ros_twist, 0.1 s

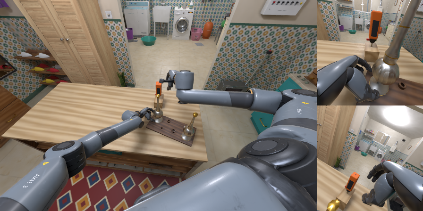R 604 -283 313, 35 7 -93, 86 -42 29, 45, tips 17 16 123, 26 77 125, 6 78 125, -13 40 67. L 592 -171 47, -25 -62 -74, -95 29 8, 36, tips 17 -11 124, 27 -82 125, 6 -44 75, -13 -40 66. Base. Camera 122 -29 740, 61 -24 -76, -37 -93 0

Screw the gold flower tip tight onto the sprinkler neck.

right_twist: {linear: {x: 0.037, y: -0.119, z: -0.013}, angular: {x: 0.17, y: -0.45, z: -0.48}}
right_gripper: {position: 0.045}
right_thumb: {thumb_x: 0.000, thumb_y: 0.000, thumb_z: 0.000}
right_index: {index_x: 0.000, index_y: 0.000, index_z: 0.000}
right_middle: {middle_x: 0.000, middle_y: 0.000, middle_z: 0.000}
right_ring: {ring_x: 0.000, ring_y: 0.000, ring_z: 0.000}
left_twist: {linear: {x: 0.056, y: 0.135, z: 0.075}, angular: {x: 0.00, y: 0.00, z: 0.00}}
left_gripper: {position: 0.036}
left_thumb: {thumb_x: 0.000, thumb_y: 0.000, thumb_z: 0.000}
left_index: {index_x: 0.000, index_y: 0.000, index_z: 0.000}
left_middle: {middle_x: 0.000, middle_y: 0.000, middle_z: 0.000}
left_ring: {ring_x: 0.000, ring_y: 0.000, ring_z: 0.000}
cmd_vel: {linear: {x: 0.000, y: 0.000}, angular: {z: 0.00}}
